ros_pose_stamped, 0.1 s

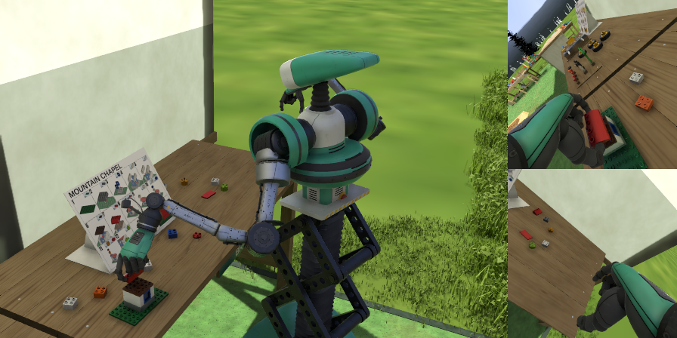R 440 -348 1092, 0 0 -100, 92 39 0, 49, tips 15 3 124, 15 91 125, 7 44 74, -10 40 66, -22 39 59. L 154 678 889, -3 2 -100, 28 -96 -2, 39, tips 15 -10 117, 16 -83 117, 6 -45 63, -10 -43 56, -22 -42 51. Base. Camera -902 1283 1798, 62 -65 -43, -71 -70 3
right_pose: {position: {x: 0.4403, y: -0.3484, z: 1.0925}, orientation: {x: -0.551, y: -0.834, z: -0.002, w: 0.000}}
right_gripper: {position: 0.0488}
right_thumb: {thumb_x: 0.0149, thumb_y: 0.0035, thumb_z: 0.1243}
right_index: {index_x: 0.0148, index_y: 0.0909, index_z: 0.1249}
right_middle: {middle_x: 0.0066, middle_y: 0.0436, middle_z: 0.0741}
right_ring: {ring_x: -0.0098, ring_y: 0.0404, ring_z: 0.0661}
right_little: {little_x: -0.0216, little_y: 0.0387, little_z: 0.0594}
left_pose: {position: {x: 0.1539, y: 0.6780, z: 0.8891}, orientation: {x: -0.990, y: -0.142, z: 0.011, w: 0.010}}
left_gripper: {position: 0.0393}
left_thumb: {thumb_x: 0.0153, thumb_y: -0.0095, thumb_z: 0.1169}
left_index: {index_x: 0.0158, index_y: -0.0829, index_z: 0.1165}
left_middle: {middle_x: 0.0063, middle_y: -0.0447, middle_z: 0.0630}
left_ring: {ring_x: -0.0104, ring_y: -0.0434, ring_z: 0.0556}
left_little: {little_x: -0.0220, little_y: -0.0418, little_z: 0.0506}
base: {forward: 0.0000, left: 0.0000, turn_left: 0.000}

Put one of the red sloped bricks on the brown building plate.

right_pose: {position: {x: 0.4404, y: -0.3490, z: 1.0927}, orientation: {x: -0.551, y: -0.834, z: -0.002, w: 0.000}}
right_gripper: {position: 0.0489}
right_thumb: {thumb_x: 0.0146, thumb_y: 0.0037, thumb_z: 0.1248}
right_index: {index_x: 0.0148, index_y: 0.0907, index_z: 0.1249}
right_middle: {middle_x: 0.0066, middle_y: 0.0436, middle_z: 0.0742}
right_ring: {ring_x: -0.0098, ring_y: 0.0405, ring_z: 0.0662}
right_little: {little_x: -0.0214, little_y: 0.0384, little_z: 0.0593}
left_pose: {position: {x: 0.1519, y: 0.6788, z: 0.8729}, orientation: {x: -0.989, y: -0.146, z: 0.014, w: 0.011}}
left_gripper: {position: 0.0243}
left_thumb: {thumb_x: 0.0160, thumb_y: -0.0212, thumb_z: 0.1158}
left_index: {index_x: 0.0167, index_y: -0.0726, index_z: 0.1148}
left_middle: {middle_x: 0.0064, middle_y: -0.0447, middle_z: 0.0630}
left_ring: {ring_x: -0.0107, ring_y: -0.0437, ring_z: 0.0553}
left_little: {little_x: -0.0215, little_y: -0.0417, little_z: 0.0506}
base: {forward: 0.0001, left: -0.0002, turn_left: 0.000}
